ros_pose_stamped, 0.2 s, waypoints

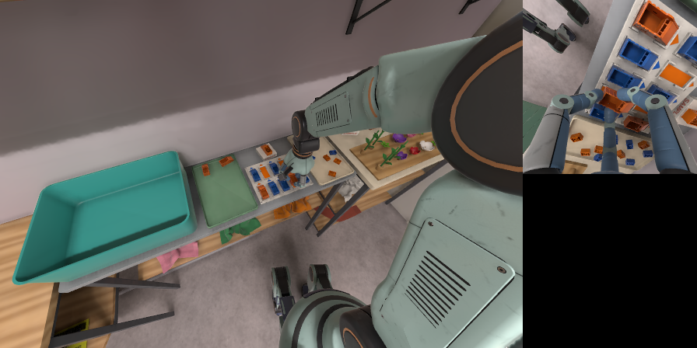R 385 67 56, 1 0 -100, 96 26 1, 25, tips 0 -19 146, 18 10 146, -18 10 147. Camera 50 206 592, 56 -3 -83, -6 -100 0
pose: {position: {x: 0.3851, y: 0.0668, z: 0.0559}, orientation: {x: 0.607, y: 0.794, z: 0.002, w: 0.002}}
gripper: {position: 0.0246}
thumb: {thumb_x: 0.0000, thumb_y: -0.0194, thumb_z: 0.1464}
index: {index_x: 0.0182, index_y: 0.0102, index_z: 0.1463}
middle: {middle_x: -0.0179, middle_y: 0.0101, middle_z: 0.1467}

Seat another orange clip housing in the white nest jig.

pose: {position: {x: 0.3887, y: 0.0575, z: 0.0469}, orientation: {x: 0.583, y: 0.813, z: 0.001, w: 0.008}}
gripper: {position: 0.0108}
thumb: {thumb_x: 0.0000, thumb_y: -0.0154, thumb_z: 0.1450}
index: {index_x: 0.0123, index_y: 0.0072, index_z: 0.1438}
middle: {middle_x: -0.0121, middle_y: 0.0072, middle_z: 0.1442}
